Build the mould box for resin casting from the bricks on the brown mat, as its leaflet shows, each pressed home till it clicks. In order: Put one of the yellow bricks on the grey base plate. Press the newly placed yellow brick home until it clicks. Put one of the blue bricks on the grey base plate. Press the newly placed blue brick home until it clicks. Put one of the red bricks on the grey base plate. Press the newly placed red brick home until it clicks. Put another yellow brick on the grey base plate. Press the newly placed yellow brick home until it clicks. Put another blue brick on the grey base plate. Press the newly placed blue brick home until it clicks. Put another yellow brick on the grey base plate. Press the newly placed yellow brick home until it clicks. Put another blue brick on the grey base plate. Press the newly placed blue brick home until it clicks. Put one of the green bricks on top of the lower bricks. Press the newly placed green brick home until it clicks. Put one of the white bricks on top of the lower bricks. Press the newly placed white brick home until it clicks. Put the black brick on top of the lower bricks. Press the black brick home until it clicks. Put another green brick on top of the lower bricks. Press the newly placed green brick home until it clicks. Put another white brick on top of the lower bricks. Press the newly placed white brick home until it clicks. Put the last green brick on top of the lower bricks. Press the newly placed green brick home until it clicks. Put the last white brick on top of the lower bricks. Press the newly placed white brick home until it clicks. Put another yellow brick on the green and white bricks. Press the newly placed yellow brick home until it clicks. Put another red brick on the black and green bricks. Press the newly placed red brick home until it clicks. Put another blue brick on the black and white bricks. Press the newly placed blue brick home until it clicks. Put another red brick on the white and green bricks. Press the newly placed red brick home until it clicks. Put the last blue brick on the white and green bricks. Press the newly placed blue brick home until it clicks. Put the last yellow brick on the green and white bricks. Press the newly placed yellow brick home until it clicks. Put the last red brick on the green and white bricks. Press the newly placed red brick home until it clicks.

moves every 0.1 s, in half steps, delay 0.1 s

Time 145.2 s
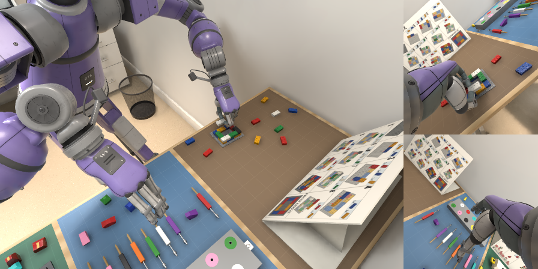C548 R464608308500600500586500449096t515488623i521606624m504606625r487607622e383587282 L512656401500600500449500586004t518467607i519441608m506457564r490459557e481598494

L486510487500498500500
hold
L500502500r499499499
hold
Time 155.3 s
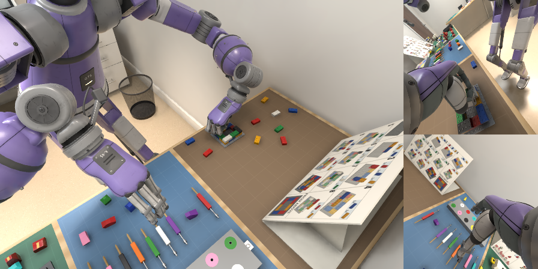C548 R464608308500600500586500449096t515488623i521606624m504606625r487607622e383587282 L508659395500600500579500562001t517464606i518441607m507456570r490459562e498602473

L499534504t500502501i499498502m499501503r500501504
L499536504m500500503r500500503
Lt500503504i499497505
hold
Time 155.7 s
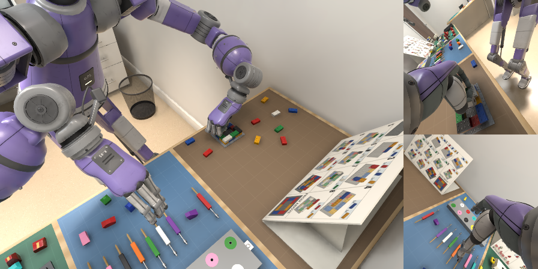C548 R464608308500600500586500449096t515488623i521606624m504606625r487607622e383587282 L508660395500600499578501563000t517464603i519442604m507456574r490460566e497602473

Lt501504505i499497507m500500501
L499534506i498496507
Lt500505506
L499534506t500505507i498495508
L499528504t500506507i498494508
L499520504i498493509
L499514502t501506507
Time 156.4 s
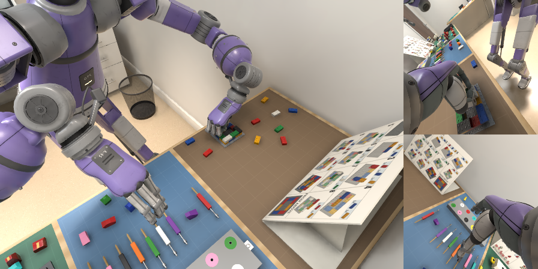C548 R464608308500600500586500449096t515488623i521606624m504606625r487607622e383587282 L508660395500600499578500563000t517465605i519443605m507457574r490460566e498602473

L499510502t501507507i498492508
L499510502i498491507
Li498490506
Lt501507504i498490505
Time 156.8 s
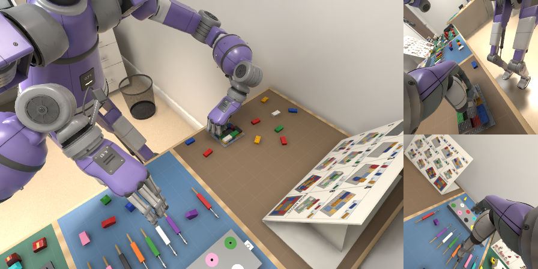C548 R464608308500600500586500449096t515488623i521606624m504606625r487607622e383587282 L508659395500600499578500563001t518465608i518442609m507457574r490460566e498602473

Lt500507503i498491504
L500514502t500506502i498492503
L500502500t500511504i500498497
L500488502500498500500t500511504i501502495
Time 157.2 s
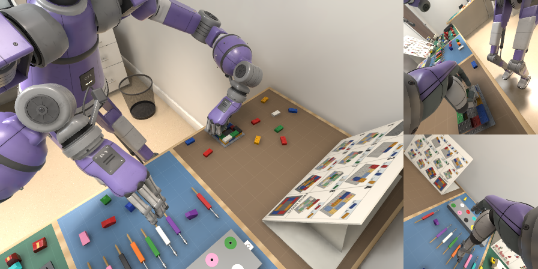C548 R464608308500600500586500449096t515488623i521606624m504606625r487607622e383587282 L508659395500600500578500563007t518467607i516432613m507457574r490460566e498602473

L503486503500472500500t500510502i501503496
L503492505500438502500t500501498
L504498507500416500500t499495496e472470564
L506500507500410500500t499494497e472464564
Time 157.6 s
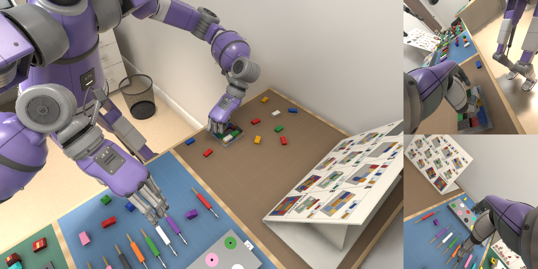C548 R464608308500600500586500449096t515488623i521606624m504606625r487607622e383587282 L508657396500600500558500582015t518476609i517435608m507457574r490460566e494598481

L506502507498410500500t500495498
L505502505498412500500
L505500505500412500500
L505500505500410500500
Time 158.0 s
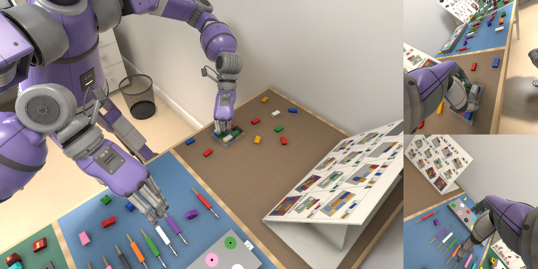C548 R464608308500600500586500449096t515488623i521606624m504606625r487607622e383587282 L509657397500600501505499600010t518471607i517435608m507457574r490460566e490594489

L505502505500410500500
L508502506498412499500
L507502504500436498500
L505504503
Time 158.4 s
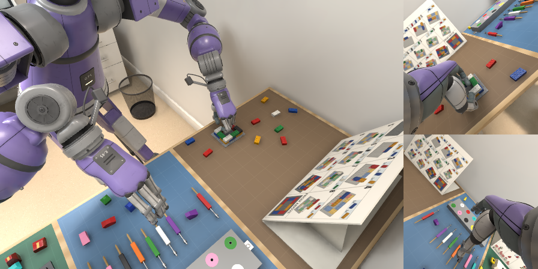C548 R464608308500600500586500449096t515488623i521606624m504606625r487607622e383587282 L510657398499600500446500584009t518470607i517435608m507457574r490460566e483599492

L502516501502494500500
L500528502
L498524500
hold
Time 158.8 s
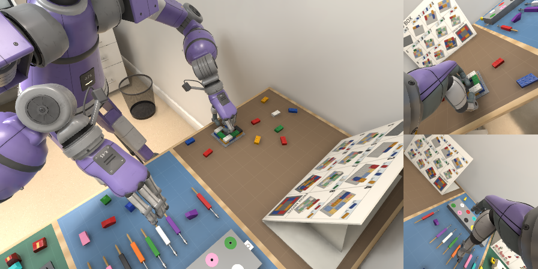C548 R464608308500600500586500449096t515488623i521606624m504606625r487607622e383587282 L511660399500600500436500577009t518470607i517435608m507457574r490460566e480603491

hold
hold
Lt500498500i501505500
Li501506500
Lt500497500
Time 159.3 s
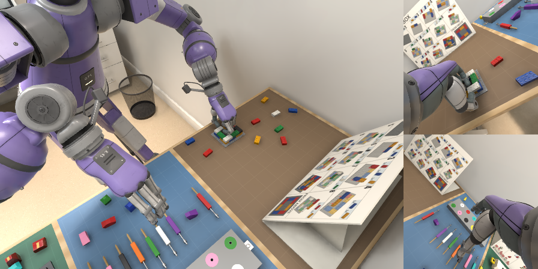C548 R464608308500600500586500449096t515488623i521606624m504606625r487607622e383587282 L511661399500600500436500577007t518469607i518438608m507457574r490460566e480603491

Lt500497500i501506500
Lt500500499i500502498
Lt500497497i500505496m500500497r500500498
Lt501493496i501507495r500500497
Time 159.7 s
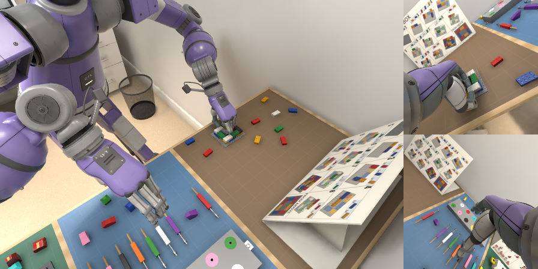C548 R464608308500600500586500449096t515488623i521606624m504606625r487607622e383587282 L511661399500600500436500577005t518469607i518441608m507457574r490460566e480603491

Lm500500497
Lt500493497i501508496m500500497r500500497
Lm500500497r500500497
Lm500500497
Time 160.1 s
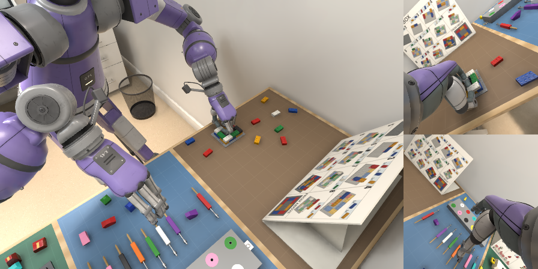C548 R464608308500600500586500449096t515488623i521606624m504606625r487607622e383587282 L511661399500600500436500577004t518467606i518441608m507457571r490460563e480603491

Lm500500497r500500497
hold
L500496500i502509496m500500497r500499497
L500494500
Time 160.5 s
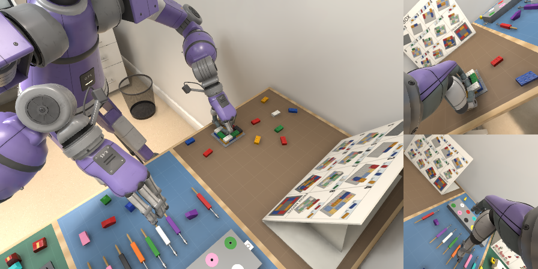C548 R464608308500600500586500449096t515488623i521606624m504606625r487607622e383587282 L511661399500600500436500577004t518467606i518441608m507456567r490460559e480603491

hold
Lm500499498r500499499
hold
hold
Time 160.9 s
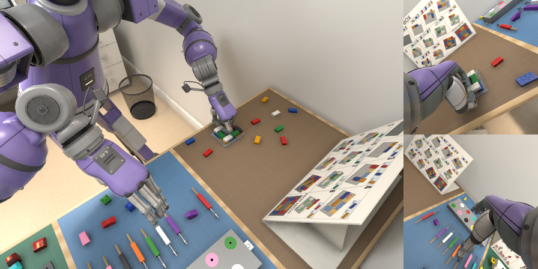C548 R464608308500600500586500449096t515488623i521606624m504606625r487607622e383587282 L511660399500600500436500577004t518467606i519441608m507456563r490458557e480603491

L501502498501498498500m500499499r499499499
L501502496
L501506496501498498500
L500508498
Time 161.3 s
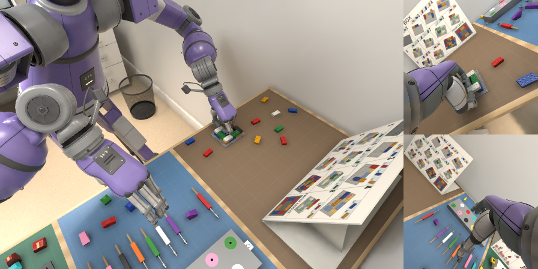C548 R464608308500600500586500449096t515488623i521606624m504606625r487607622e383587282 L511661398501600501435500576004t518467606i519441608m507455563r489457556e480605490

L500510500
hold
L498500500
L498494500
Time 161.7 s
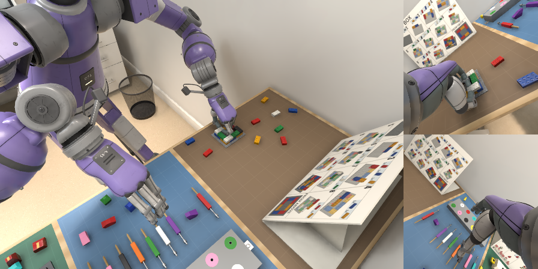C548 R464608308500600500586500449096t515488623i521606624m504606625r487607622e383587282 L511661398502600501435500576004t518467606i519441608m507455563r489457556e479605490

L500494500
hold
hold
L500502500499500502500
L501506498497498505500
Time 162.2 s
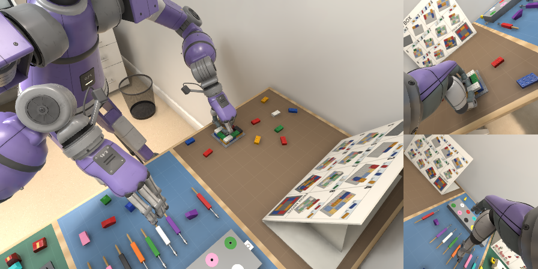C548 R464608308500600500586500449096t515488623i521606624m504606625r487607622e383587282 L511661398502600501435500576004t518467606i519441609m507455563r489457556e480605490

L501508498
L500506498
hold
hold
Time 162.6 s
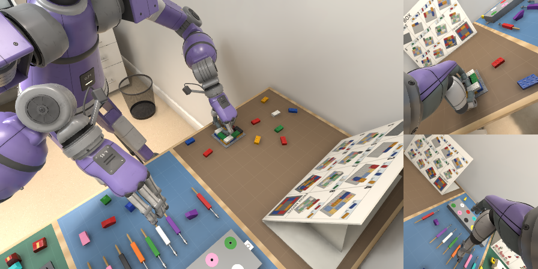C548 R464608308500600500586500449096t515488623i521606624m504606625r487607622e383587282 L511662398500600500434500575004t518467606i519441608m507455563r489457556e479605490

L498500499501498498500
L498496499503496495500
L498498499
L500504498502498500500
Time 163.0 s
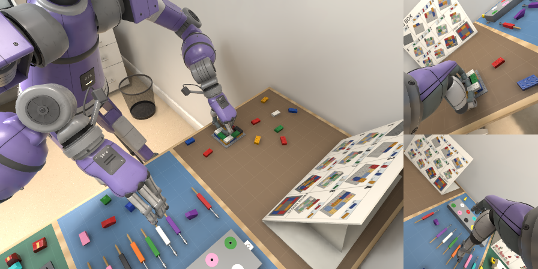C548 R464608308500600500586500449096t515488623i521606624m504606625r487607622e383587282 L511661397502600501433500574004t518467606i519441609m507455563r489457556e479606489

L500508500
hold
L500500500
L500494500
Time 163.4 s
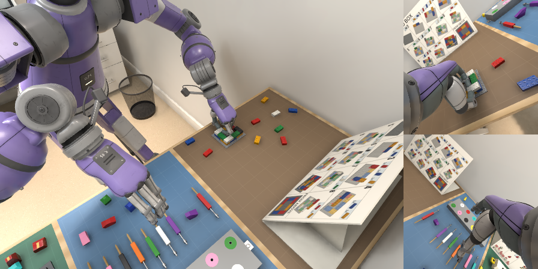C548 R464608308500600500586500449096t515488623i521606624m504606625r487607622e383587282 L511662397502600502433500574004t518467606i519441608m507455563r489457556e479607488

L500492500
hold
hold
Lt502494497i501509495
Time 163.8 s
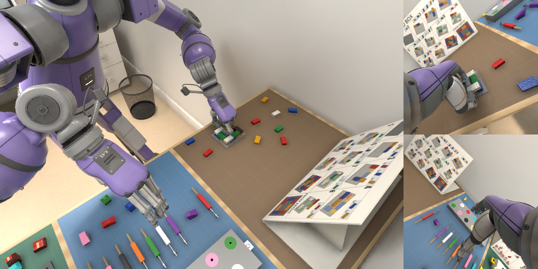C548 R464608308500600500586500449096t515488623i521606624m504606625r487607622e383587282 L511661397501600502433500574004t518467606i519441609m507455563r489457556e479606489

hold
hold
L501502498498498500500
L501506498
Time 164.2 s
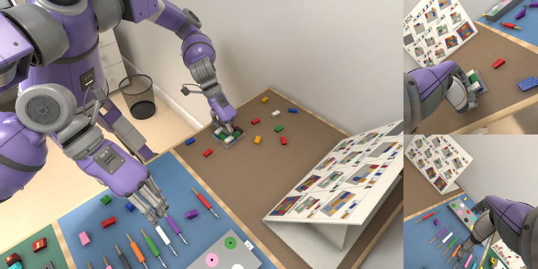C548 R464608308500600500586500449096t515488623i521606624m504606625r487607622e383587282 L511661397501600502433500574004t519467606i518441608m507455563r489457556e479606489

L500510498
L500508500
L500506500
L500500500
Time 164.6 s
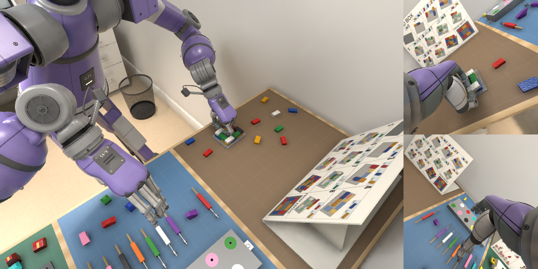C548 R464608308500600500586500449096t515488623i521606624m504606625r487607622e383587282 L511662397501600501432501573005t519467606i518441608m507455563r489457556e479607488

L498494500
hold
L500496500
Lt499493497
